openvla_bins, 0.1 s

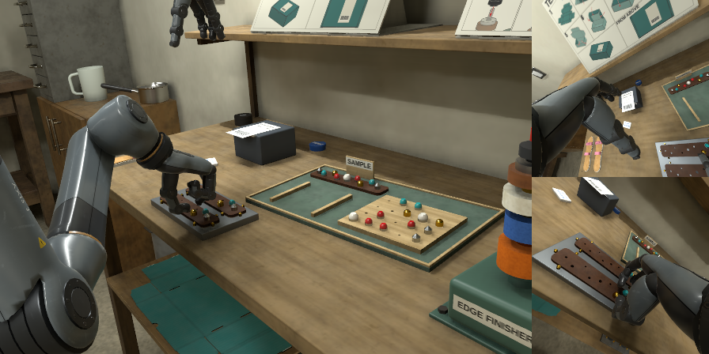R -129 59 904, 12 92 38, 79 -32 52, 7, tips 17 29 107, 25 61 109, 6 44 65, -13 42 58. L -134 -272 954, 8 93 35, -57 33 -75, 96, tips 17 13 122, 29 -106 123, 6 -107 125, -18 -107 121. Camera 392, -8 -93 -35

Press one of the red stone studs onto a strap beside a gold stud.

138 125 124 127 124 126 22 128 128 128 128 128 128 128 128 129 128 127 129 128 128 128 128 128 128 255 128 128 128 128 128 128 128 128 128 128 128 128
